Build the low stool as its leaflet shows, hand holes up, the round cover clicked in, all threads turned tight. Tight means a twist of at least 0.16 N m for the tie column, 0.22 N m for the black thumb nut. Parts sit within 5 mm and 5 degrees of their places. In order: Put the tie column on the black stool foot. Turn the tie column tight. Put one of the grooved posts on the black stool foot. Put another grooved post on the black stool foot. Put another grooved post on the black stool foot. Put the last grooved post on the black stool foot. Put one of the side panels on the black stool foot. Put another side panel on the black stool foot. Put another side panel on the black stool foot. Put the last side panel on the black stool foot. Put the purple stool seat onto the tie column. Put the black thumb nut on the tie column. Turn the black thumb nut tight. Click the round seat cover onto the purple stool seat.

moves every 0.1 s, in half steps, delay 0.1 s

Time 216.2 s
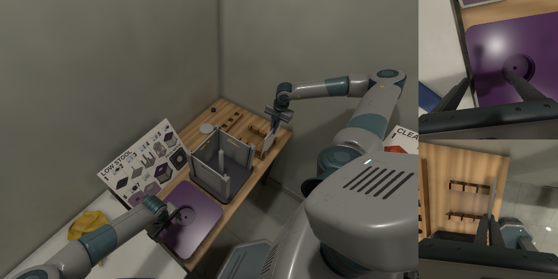C552 R574715429500600500577500437005e649620399 L443735310500600500564500577109e408621249

R501404498e517504487
R500372496
R500350496
R500340496
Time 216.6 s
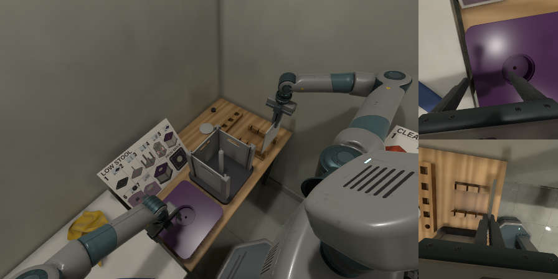C552 R574700429500600500577500437005e652621397 L443735310500600500564500577109e408620249

R499336497
R499334494
R487338483
R472348466
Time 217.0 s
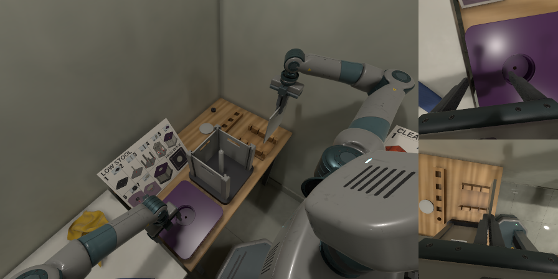C552 R574674429500600500577500437005e652620397 L443735310500600500564500577109e408620249

R445380437
R419416410
R401454390
R392478379
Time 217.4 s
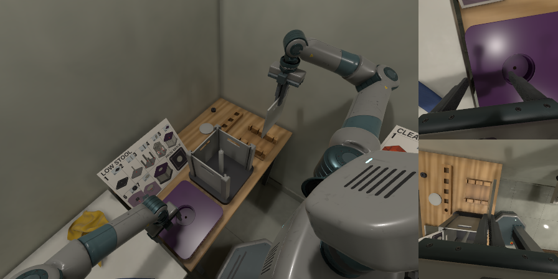C552 R565655419500600501577500436005e644619404 L443735310500600500564500577109e408620249

R389492375e383496564
R388496374e370490565
R388496374
R388496374
